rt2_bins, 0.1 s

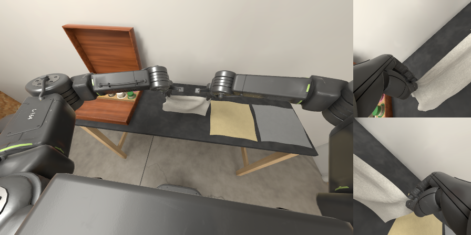R 553 -84 1000, 2 0 -100, 100 2 2, 0, tips 13 38 102, 15 49 105, 3 48 105, -10 43 102, -23 44 92. L 549 108 999, 2 0 -100, -100 -3 -2, 0, tips 12 -39 101, 16 -48 106, 3 -46 104, -11 -41 102, -23 -43 92. Base. Head 8 55. Camera 126 10 1427, 56 8 -82, 14 -99 0

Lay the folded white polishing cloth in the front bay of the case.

0 119 128 131 128 129 127 255 128 128 128 128 128 128 128 128 128 128 128 128 128 128 128 119 128 132 128 128 128 255 128 128 128 128 128 128 128 128 128 128 128 128 128 128 128 128 128 128 128 128
